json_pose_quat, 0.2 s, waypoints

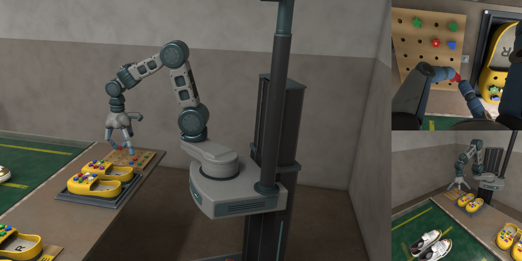R 421 -296 93, 1 0 -100, 93 37 0, 15, tips 0 -17 157, 117 0 144, 0 17 157, -117 0 144. Base. Camera 451 1114 722, -24 -90 -37, -97 25 2
{"arm": {"position": [0.421, -0.296, 0.093], "rotation": [0.003, 0.559, 0.829, 0.000], "gripper": 0.015, "thumb": [0.000, -0.017, 0.157], "index": [0.117, 0.000, 0.144], "middle": [0.000, 0.017, 0.157], "ring": [-0.117, 0.000, 0.144]}, "base": [0.000, 0.000, 0.000]}

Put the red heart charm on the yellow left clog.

{"arm": {"position": [0.488, -0.185, 0.094], "rotation": [0.001, 0.558, 0.830, 0.000], "gripper": 0.012, "thumb": [0.000, -0.015, 0.156], "index": [0.117, 0.000, 0.143], "middle": [0.000, 0.015, 0.157]}}
